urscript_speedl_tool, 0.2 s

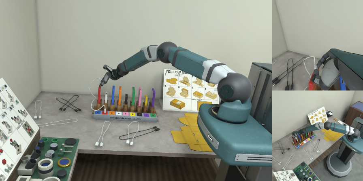R -181 521 1376, -61 79 1, -4 -3 100, 2, tips 17 34 107, 18 57 109, 6 45 63. Base. Camera 707, 4 37 93, 100 -10 0

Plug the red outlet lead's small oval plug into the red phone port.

speedl(in_tool([0.000, 0.000, 0.000, 0.00, 0.00, 0.00]), a=5)
rq_move(255)
set_thumb([0.000, 0.000, 0.000])
set_index([0.000, 0.000, 0.000])
set_middle([0.000, 0.000, 0.000])
set_base([0.000, 0.000, 0.00])
